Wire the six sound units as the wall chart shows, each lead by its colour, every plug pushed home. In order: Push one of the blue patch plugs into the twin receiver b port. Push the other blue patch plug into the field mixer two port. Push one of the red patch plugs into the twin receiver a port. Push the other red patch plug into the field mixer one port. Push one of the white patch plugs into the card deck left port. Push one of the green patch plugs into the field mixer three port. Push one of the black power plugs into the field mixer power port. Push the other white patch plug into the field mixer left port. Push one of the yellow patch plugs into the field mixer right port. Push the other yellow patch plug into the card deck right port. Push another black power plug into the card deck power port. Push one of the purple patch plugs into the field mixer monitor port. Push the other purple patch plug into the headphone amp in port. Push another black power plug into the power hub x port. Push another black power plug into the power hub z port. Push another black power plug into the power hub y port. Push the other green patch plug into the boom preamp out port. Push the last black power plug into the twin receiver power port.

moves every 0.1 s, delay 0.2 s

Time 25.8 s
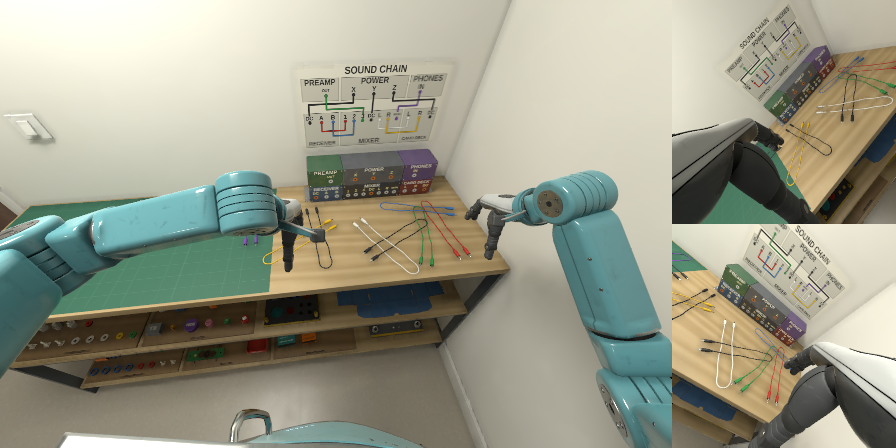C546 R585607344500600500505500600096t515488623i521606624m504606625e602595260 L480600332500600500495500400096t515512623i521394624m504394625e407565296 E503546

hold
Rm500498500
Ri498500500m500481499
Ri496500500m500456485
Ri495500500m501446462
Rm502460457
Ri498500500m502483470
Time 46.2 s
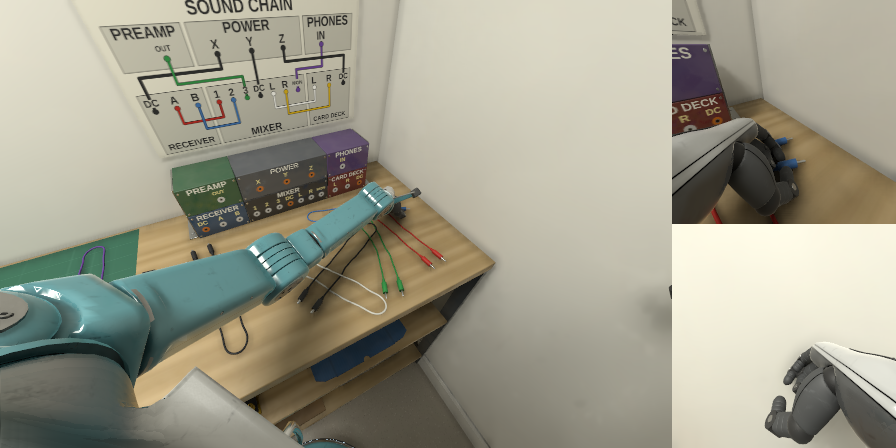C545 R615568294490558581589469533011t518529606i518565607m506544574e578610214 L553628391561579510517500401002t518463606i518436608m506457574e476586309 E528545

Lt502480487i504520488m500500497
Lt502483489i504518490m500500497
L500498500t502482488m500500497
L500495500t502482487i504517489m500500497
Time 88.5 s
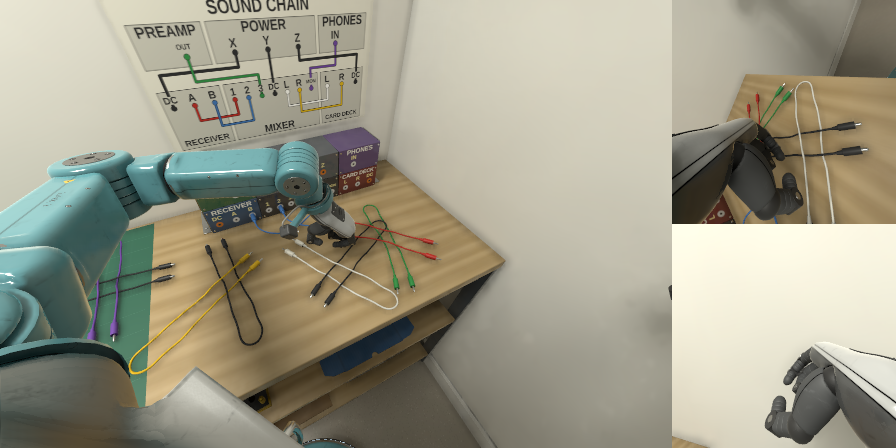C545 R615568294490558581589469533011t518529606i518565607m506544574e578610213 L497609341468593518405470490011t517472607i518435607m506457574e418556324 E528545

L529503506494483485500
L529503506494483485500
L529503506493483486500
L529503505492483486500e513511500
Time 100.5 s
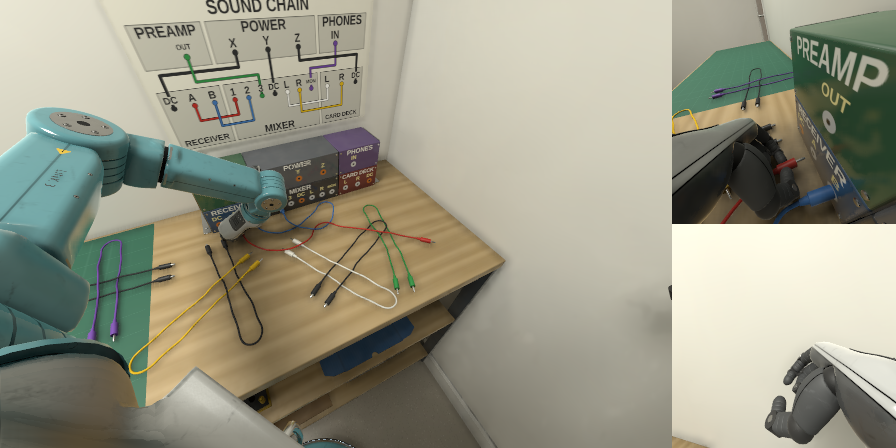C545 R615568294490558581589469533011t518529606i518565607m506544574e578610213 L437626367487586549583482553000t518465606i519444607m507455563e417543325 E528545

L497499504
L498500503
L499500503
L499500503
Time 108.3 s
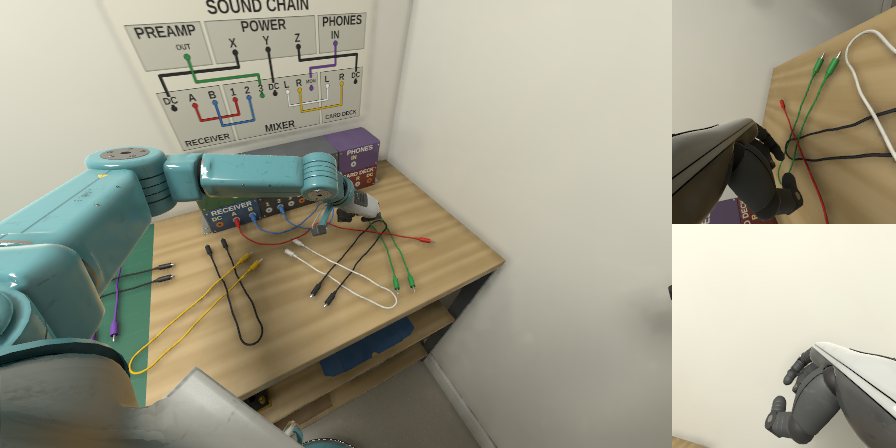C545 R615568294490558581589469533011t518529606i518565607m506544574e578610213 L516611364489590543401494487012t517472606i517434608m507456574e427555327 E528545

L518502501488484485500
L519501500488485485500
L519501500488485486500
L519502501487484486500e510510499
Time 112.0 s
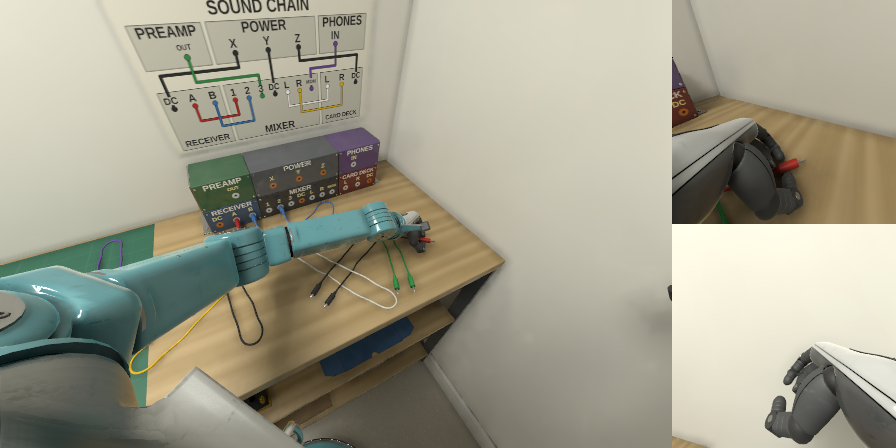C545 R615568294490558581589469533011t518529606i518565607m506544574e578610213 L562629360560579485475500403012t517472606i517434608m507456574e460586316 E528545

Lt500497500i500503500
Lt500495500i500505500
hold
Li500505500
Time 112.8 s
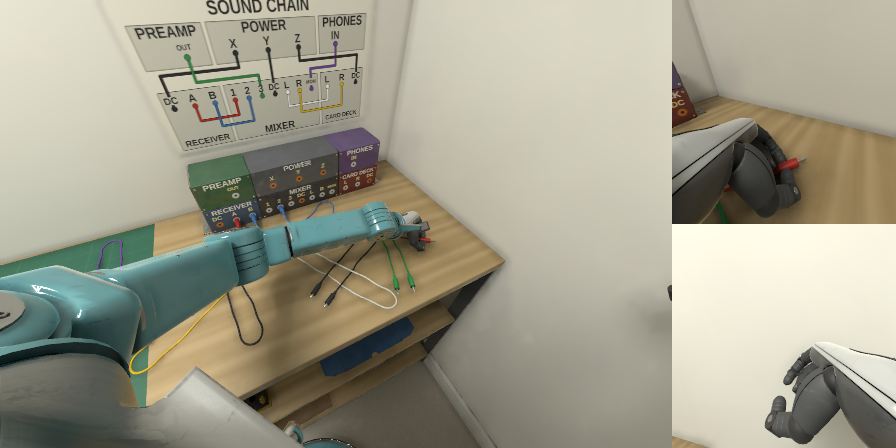C545 R615568294490558581589469533011t518529606i518565607m506544574e578610213 L562629360559579484474500403003t518467606i518441608m507456574e460585316 E528545

Lt502485491i503514490m500500497
Lt503476484i505523483
Lt502479487i504519486m500500497
L500497500t502482490i504518489m500500497
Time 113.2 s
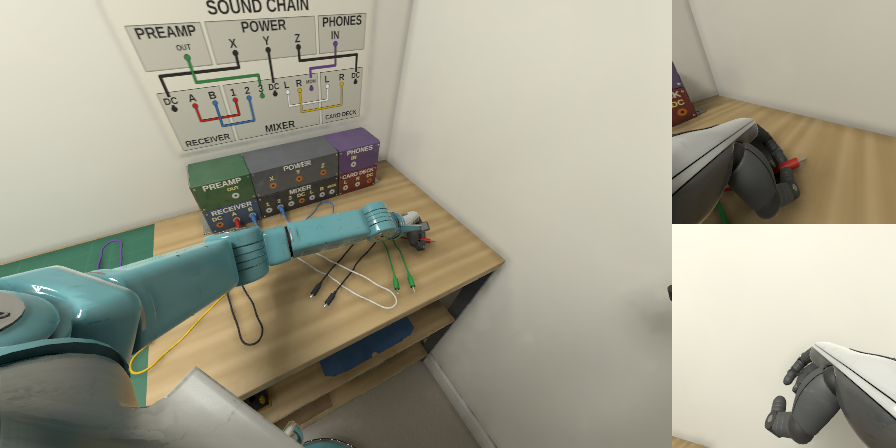C545 R615568294490558581589469533011t518529606i518565607m506544574e578610213 L562629360559579484474500403000t518465605i519443607m507456573e460585316 E528545

L500493500t501486492i503515491m500500497
L500488501t501488493i502513492m500500497
L500485500i503513492m500500497
L500483500m500500497
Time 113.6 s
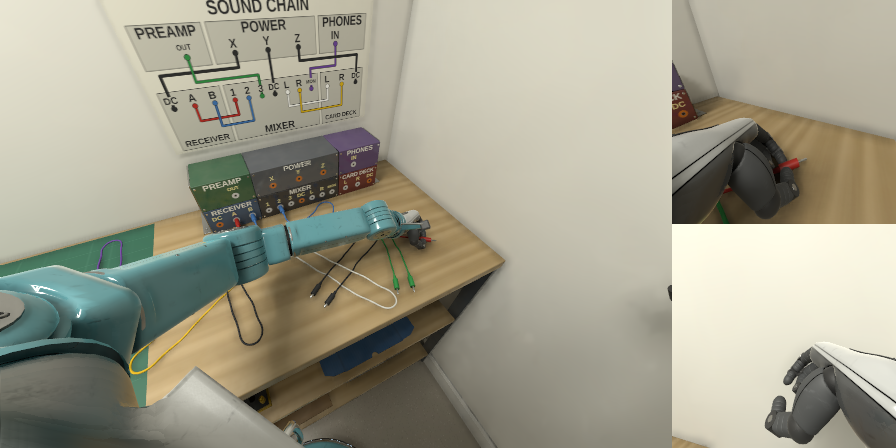C545 R615568294490558581589469533011t518529606i518565607m506544574e578610213 L562627360559579484474500403000t518465606i519444608m507456569e460585316 E528545

L500483500
L500489501m500500497
hold
L501500500
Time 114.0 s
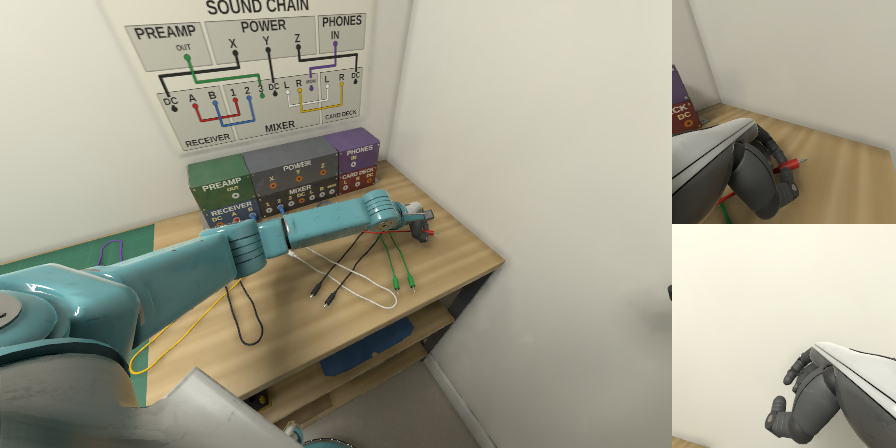C545 R615568294490558581589469533011t518529606i518565607m506544574e578610213 L562620360559579484474500403000t517465606i519444608m507456565e459583318 E528545

Lm500499499
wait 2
L497498500501501501500
L495496500503503503500
L494495500505505507500
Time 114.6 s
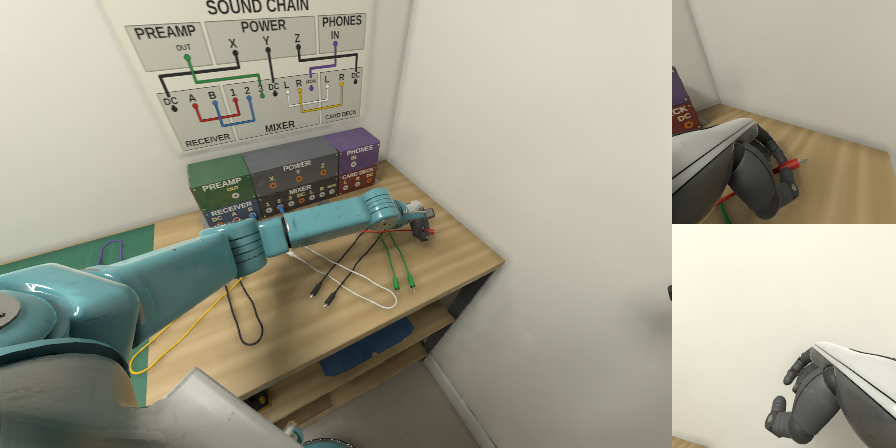C545 R615568294490558581589469533011t518529606i518565607m506544574e578610213 L562620360559579484474500403000t517465606i519444608m507455563e459583318 E528545

L493496500507508510500
L490496501510511513500
L487497501512514515500e495482511
L486497501512515516500e495481511
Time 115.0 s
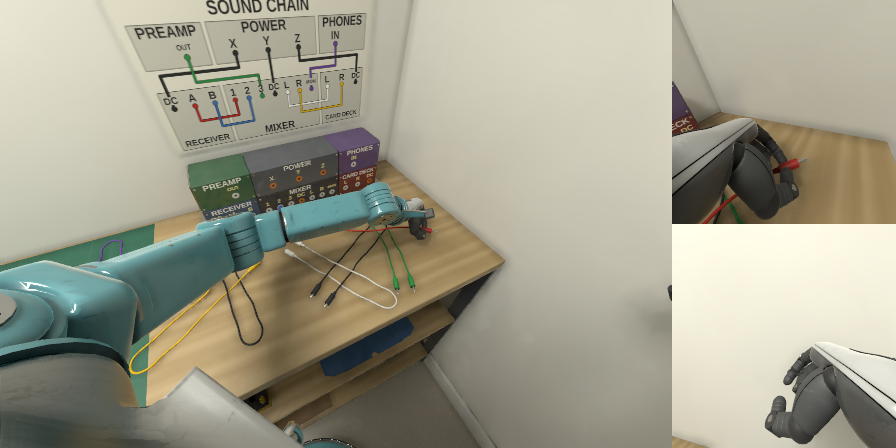C545 R615568294490558581589469533011t518529606i518565607m506544574e578610213 L560619360551585486467504406000t517465606i519444608m507455563e457580320 E528545

L486497501511515517500t502486492i503514491e496483509
L485497500511515517500t502488493i503513492e497484508
L485497500510515516500e497484508
L484498501510515516500
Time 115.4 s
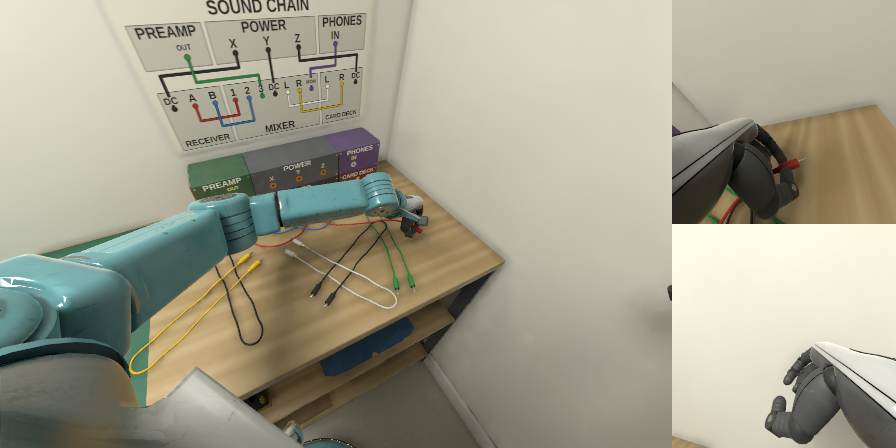C545 R615568294490558581589469533011t518529606i518565607m506544574e578610213 L553618361527596494446510417000t517465606i519444608m507455563e456573324 E528545

L484498501510516517500
L484498501509516517500
L483499500508516517500
L483499500508516517500
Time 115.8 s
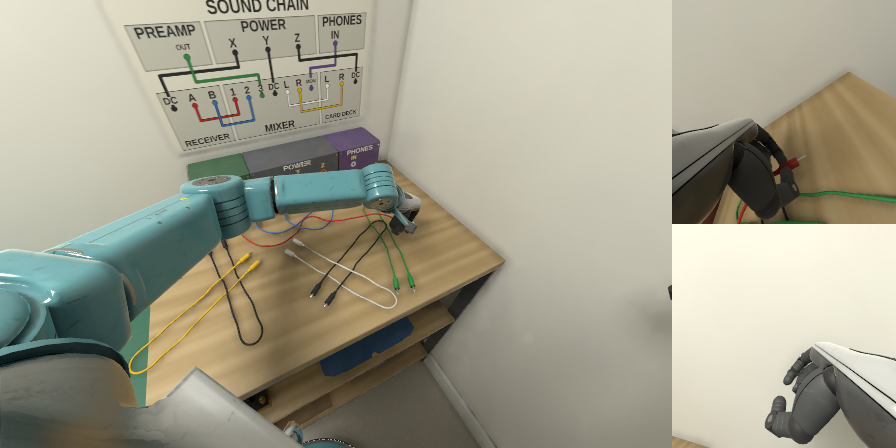C545 R615568294490558581589469533011t518529606i518565607m506544574e578610213 L545617362503600506426506433000t518465606i519444608m507455563e454566327 E528545

L483498501508516517500
L483499501507517517500
L482500501506517517500
L482500501506517517500
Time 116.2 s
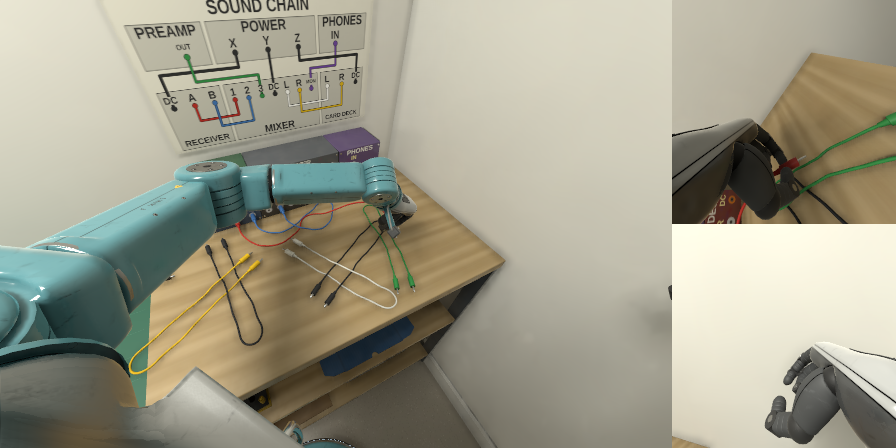C545 R615568294490558581589469533011t518529606i518565607m506544574e578610213 L537616363481596521412493453000t518465606i519444608m507455563e453561329 E528545

L482500500506517517500
L482499500505517517500e498487503
L482500501504517517500
L482500501503518517500t502486492i503514491
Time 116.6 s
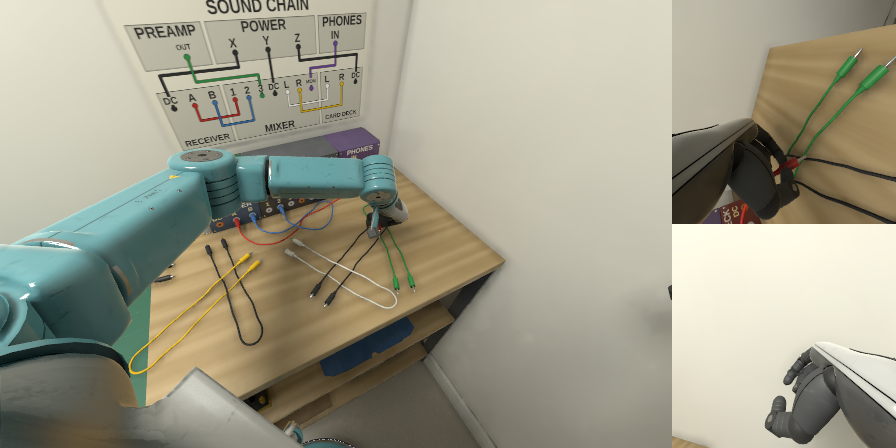C545 R615568294490558581589469533011t518529606i518565607m506544574e578610213 L528616364465586537407473475000t518465606i519444608m507455563e452557330 E528545

L481501501503518517500t502487493i503512492
L481500501503518517500
L481500501502518517500
L481501501501518517500
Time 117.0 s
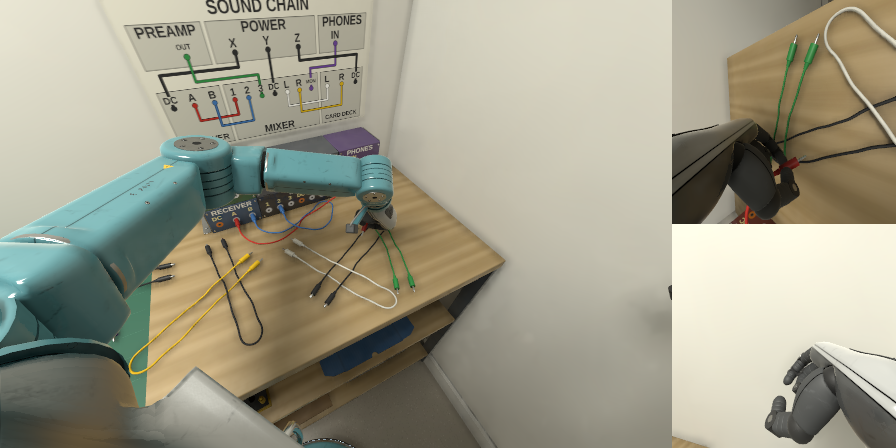C545 R615568294490558581589469533011t518529606i518565607m506544574e578610213 L520615365457573553413451497000t518465606i519444608m507455563e451553331 E528545

L480501501500518517500
L480501501500518516500
L480501501499518516500
L480501501498518517500
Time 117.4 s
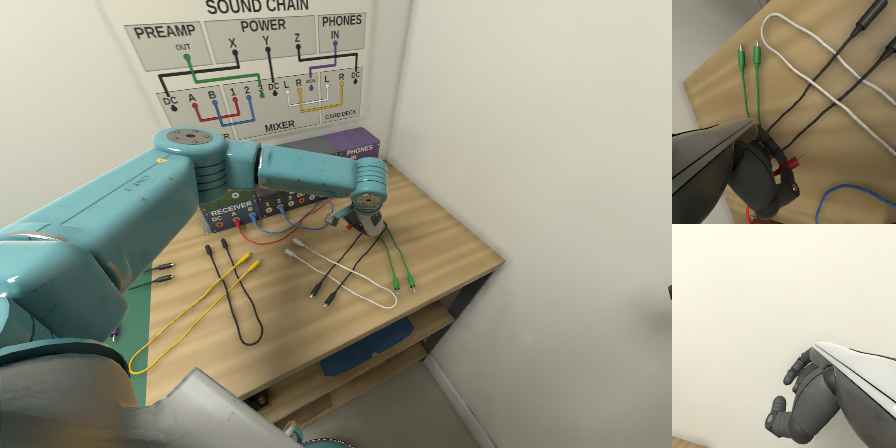C545 R615568294490558581589469533011t518529606i518565607m506544574e578610213 L511615366456561566430431518000t518465606i519444608m507455563e449550331 E528545

L480501502498518517500e496491501
L479502502497518516500
L479502502496518516500
L479502501495518516500
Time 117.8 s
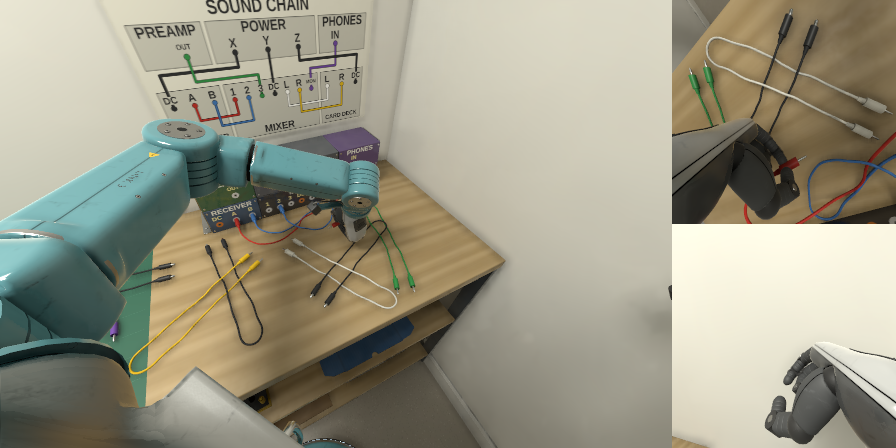C545 R615568294490558581589469533011t518529606i518565607m506544574e578610213 L504615367462553576453418533000t518465606i519444608m507455563e446547332 E528545

L479501502495518516500
L479501502494518515500
L478502502494518515500
L478502503493518515500
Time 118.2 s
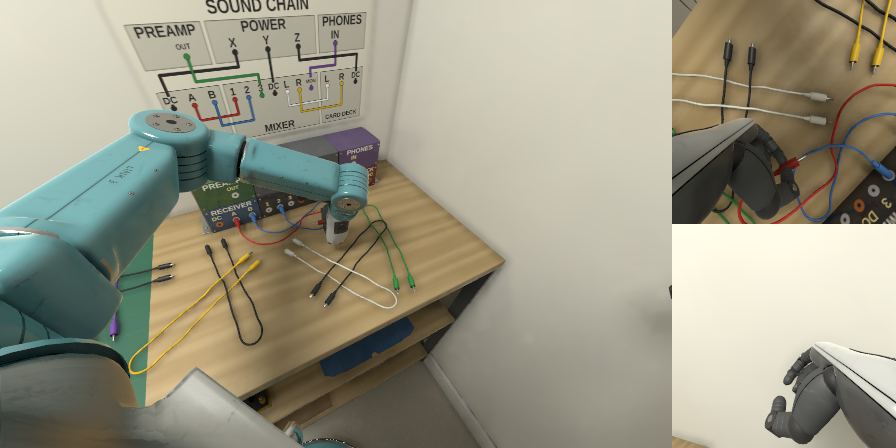C545 R615568294490558581589469533011t518529606i518565607m506544574e578610214 L494616368473550582489413548000t518465606i519444608m507455563e443545332 E528545

L478503503492518515500
L478503503491518514500
L478502503490518514500
L478502504490518514500e493493499
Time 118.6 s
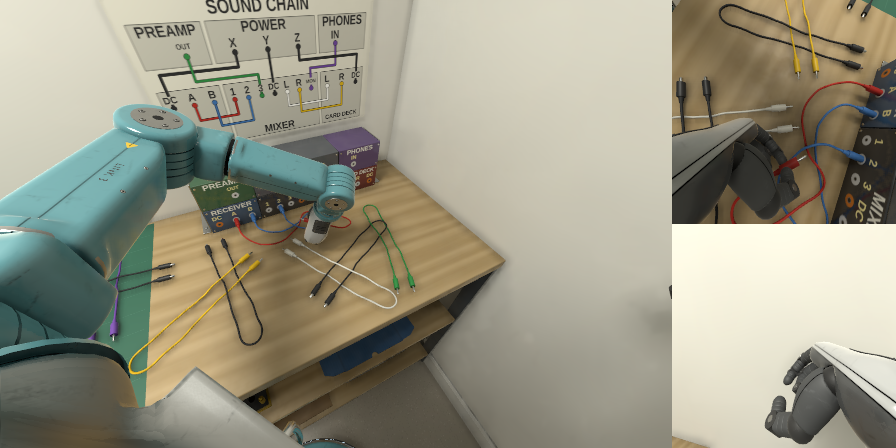C545 R615568294490558581589469533011t518529606i518565607m506544574e578610214 L485617369484553583522420556000t518465606i519444608m507455563e439543331 E528545

L478503504489517514500
L477503504488517513500
L477504505488517512500
L477504506487517512500
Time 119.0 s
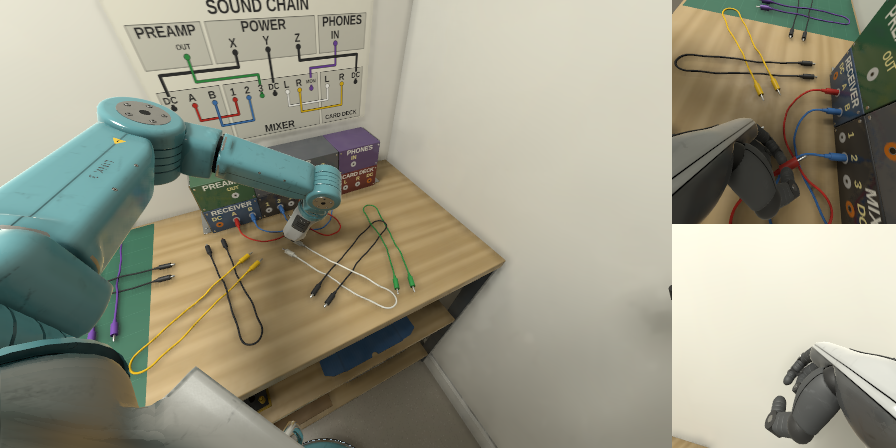C545 R615568294490558581589469533011t518529606i518565607m506544574e578610213 L476618370494564577553437557000t518465606i519444608m507455563e435541331 E528545

L478505507487516512500
L480505507489513509500
L482505507492509506500
L485506508496505504500
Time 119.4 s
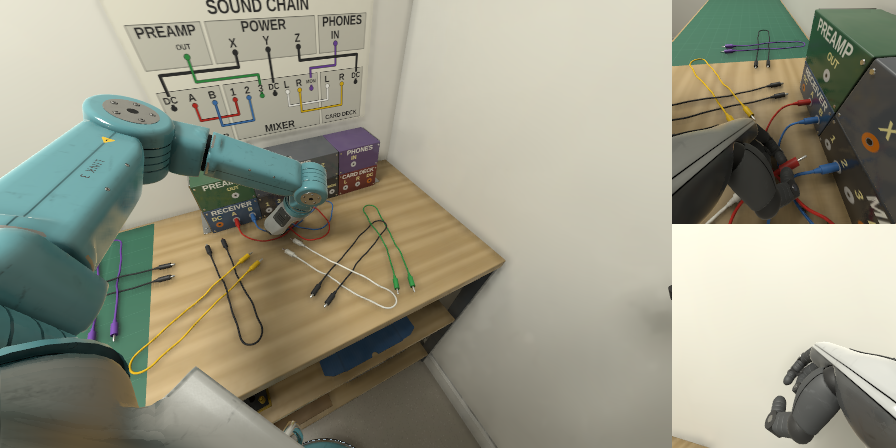C545 R615568294490558581589469533011t518529606i518565607m506544574e578610213 L467620372499575566574456551000t518465606i519444608m507455563e432541330 E528545

L488507508
L492505507500500500500
L496503504t501486493i503514492
L499502502
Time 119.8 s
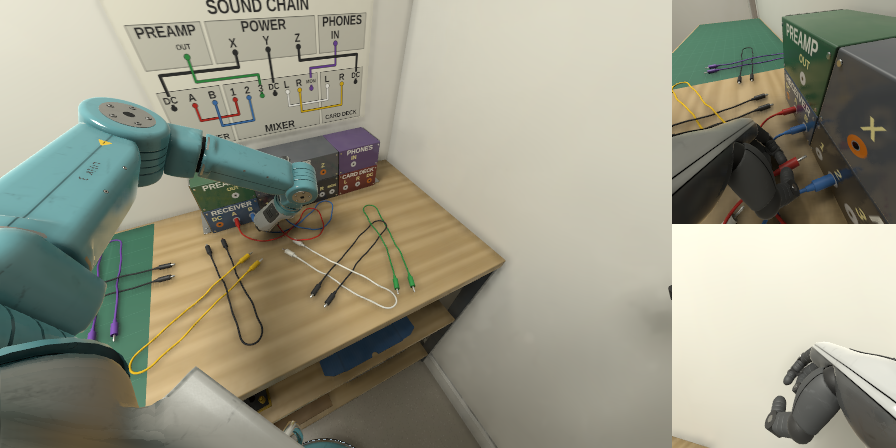C545 R615568294490558581589469533011t518529606i518565607m506544574e578610213 L459623375499581558583468546000t518465606i519444608m507455563e430541330 E528545

L500501501
hold
hold
hold
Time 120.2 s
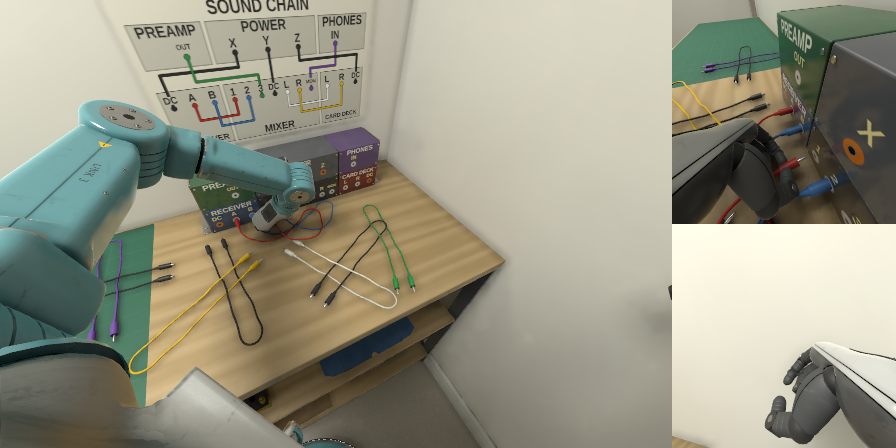C545 R615568294490558581589469533011t518529606i518565607m506544574e578610213 L458624377499581558582467546000t518465606i519444608m507455563e429542330 E528545

L500500503496502497500
L499499505492504495500
L498499505494503497500
L498500504
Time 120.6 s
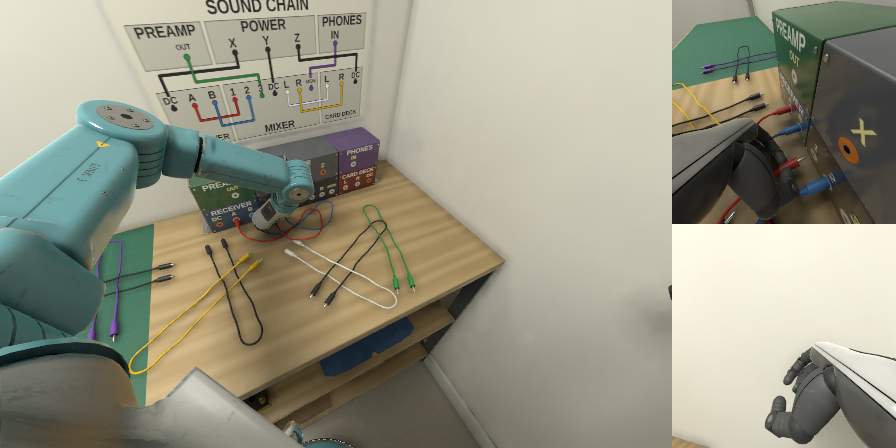C545 R615568294490558581589469533011t518529606i518565607m506544574e578610213 L458624377501582557582467546000t518465606i519444608m507455563e429542330 E528545

L499501504t502483490i504517489
L499501504t502480487i504519486
L498500503t502483490i504517489
L498500502t502480487i504519486
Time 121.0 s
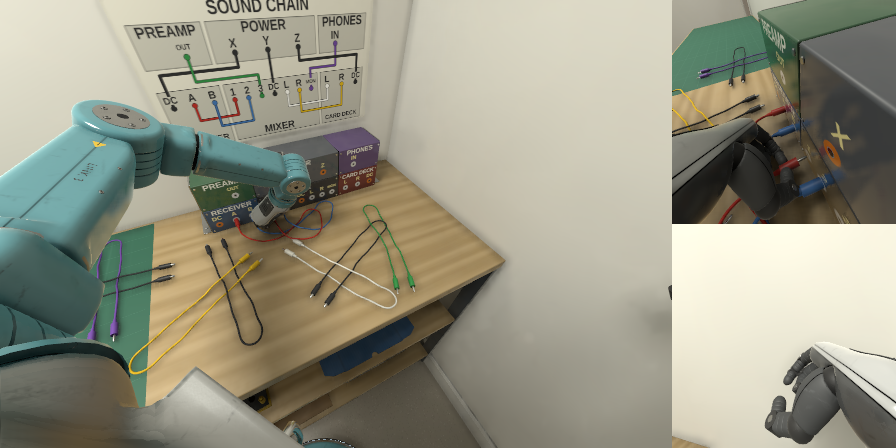C545 R615568294490558581589469533011t518529606i518565607m506544574e578610214 L458624379505585552583468546000t518465606i519444608m507455563e428542329 E528545

L498499502t503477485i505522484
L498499502t504475482i506524481
L498498502t504472480i506525479
L498498501t505471478i507527477
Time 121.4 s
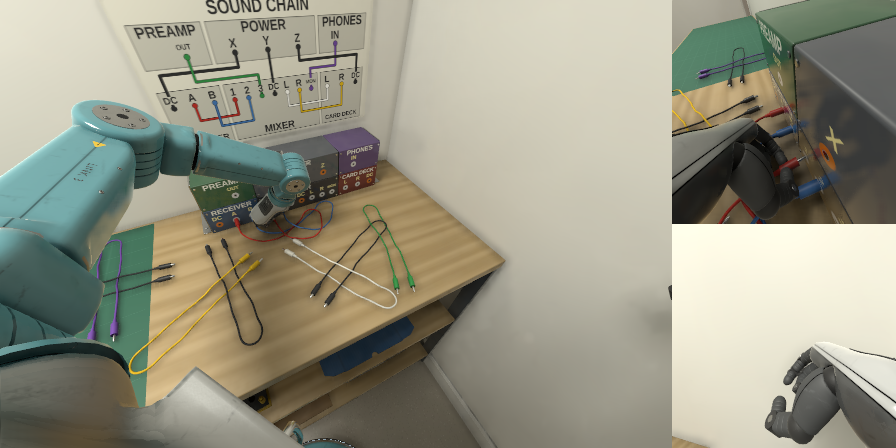C545 R615568294490558581589469533011t518529606i518565607m506544574e578610213 L457624380505585552583468546000t517465606i519445608m507455563e428542329 E528545

L498498501
Lt505471477i507528476
hold
hold
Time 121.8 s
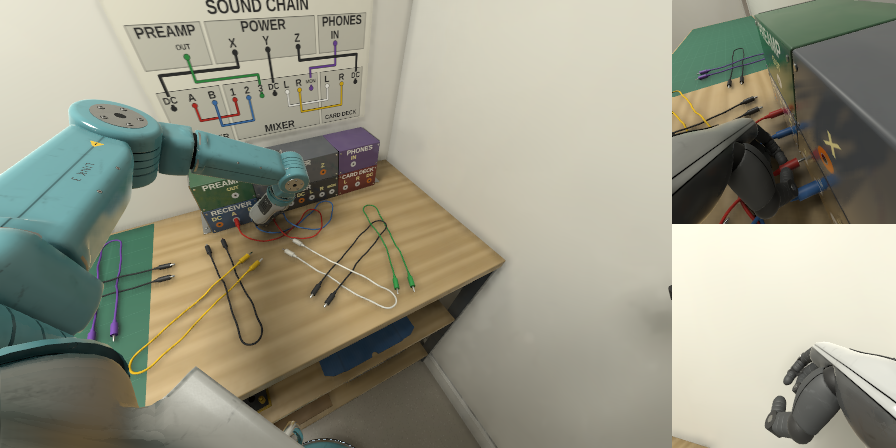C545 R615568294490558581589469533011t518529606i518565607m506544574e578610213 L457624380505585552583468546000t517464607i518444609m507455563e427542329 E528545

L498499502500499499500
L498498502499497499500
L498498503
L498499504500498500500
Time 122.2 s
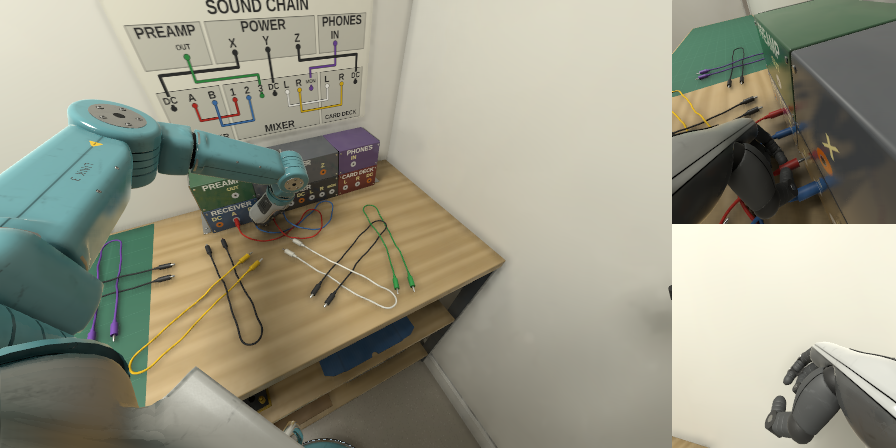C545 R615568294490558581589469533011t518529606i518565607m506544574e578610214 L457624380505586552582467547000t517464607i518444609m507455563e427542329 E528545

L497499505500498500500
L497500504499498500500
L496499505e503497501
L495500506
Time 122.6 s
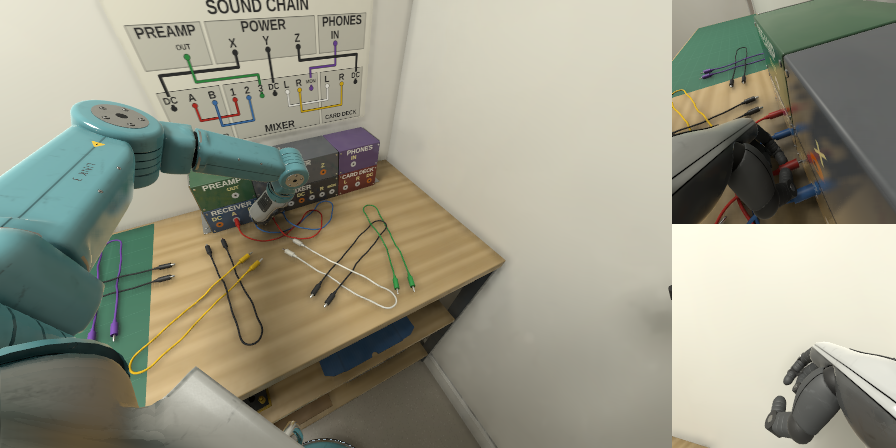C545 R615568294490558581589469533011t518529606i518565607m506544574e578610213 L456623381504586551581467549000t516464607i518444609m507455563e428542329 E528545

L495500507
L495500508
L495500509
L494500509
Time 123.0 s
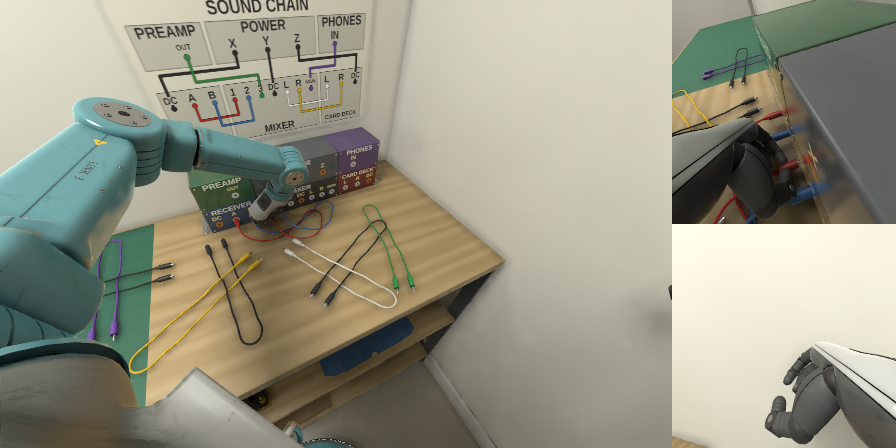C545 R615568294490558581589469533011t518529606i518565607m506544574e578610214 L456623382504587550580468550000t515464607i518444609m507455563e429541330 E528545

hold
hold
L497501503
L499501501
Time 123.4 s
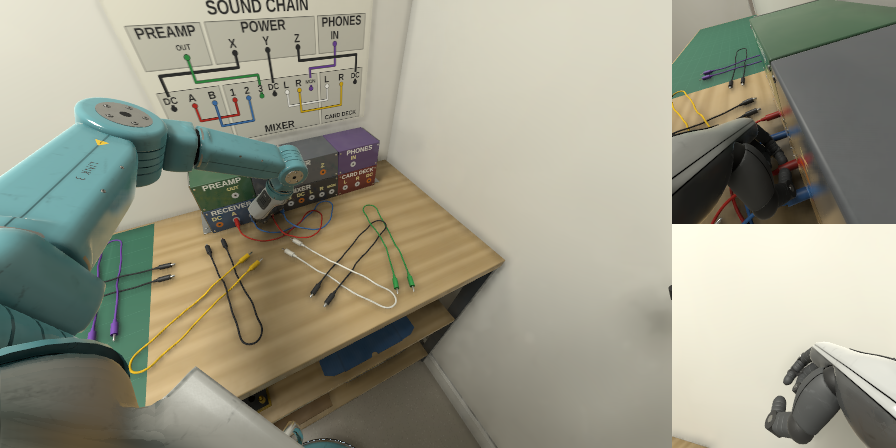C545 R615568294490558581589469533011t518529606i518565607m506544574e578610214 L455623383503587550580468550000t515463607i518444609m507455563e429541330 E528545

L499501500
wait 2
L499500501t505476483i505524482
L500500500t502491495i502509495
L500497499t500501500i500499500
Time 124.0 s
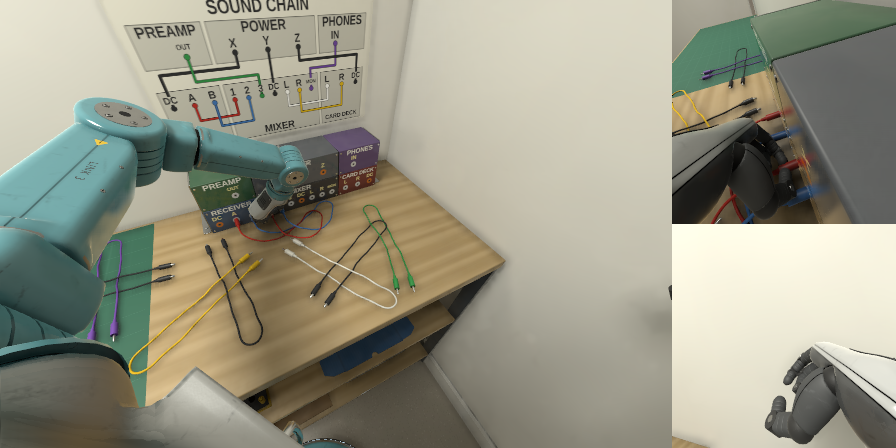C545 R615568294490558581589469533011t518529606i518565607m506544574e578610214 L455623382503586550580468550000t515464607i518444609m507455563e429541330 E528545

L500494496i499500500
L501489491i499499500
L502485487t500501499i500499499
L504482481t501504500i500495499m500501502
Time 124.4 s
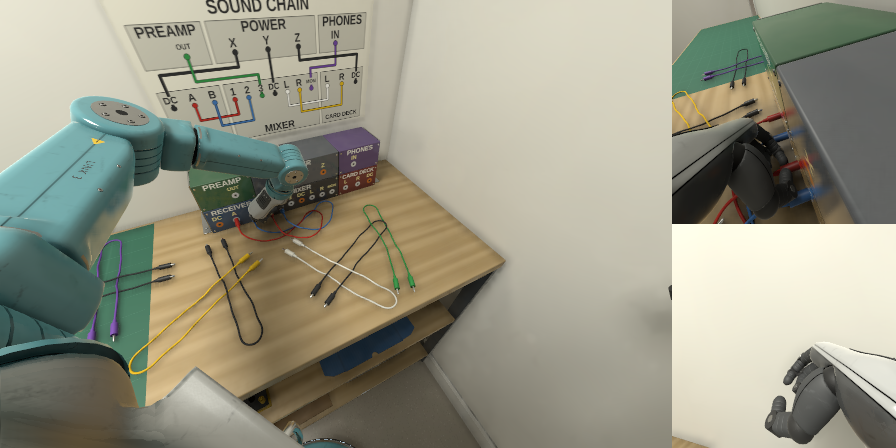C545 R615568294490558581589469533011t518529606i518565607m506544574e578610213 L455622381503586550580468550001t516465607i518443610m507455563e428540329 E528545

L506481477t501509500i499491498m500501506
L507486478t501506500
L508491481500499500500m500500506
L512493480503497498500i500499500m499500506
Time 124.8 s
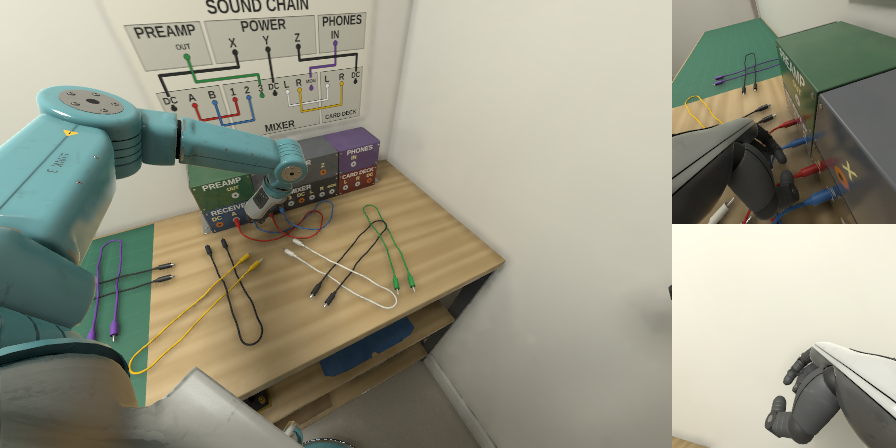C545 R615568294490558581589469533011t518529606i518565607m506544574e578610213 L457614374504586551580467550007t516469607i518438609m507456565e423536328 E528545

L515493478507494495500t501500500
L517492476510490491500e496495498
L518491477511486487500m500500501
L518491481511484485500
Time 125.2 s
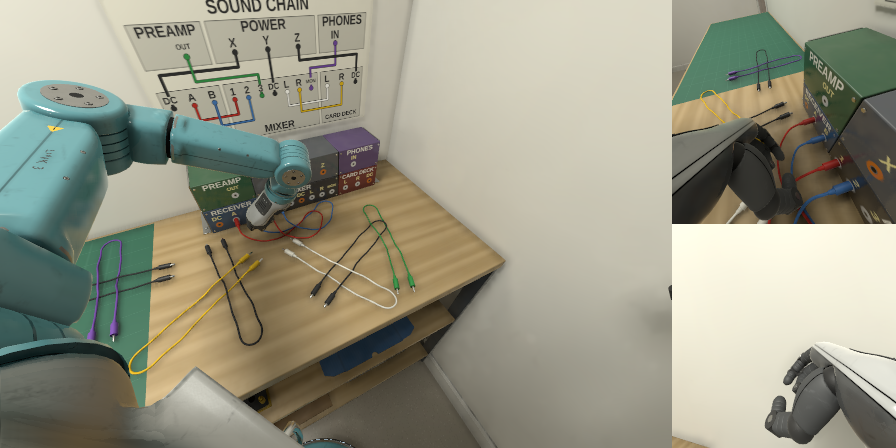C545 R615568294490558581589469533011t518529606i518565607m506544574e578610213 L461611366504584554578464551012t517472607i517434608m506456572e421535327 E528545

L517493485511484485500
L515494487509483485500
L514494489508483484500
L513495491506483483500
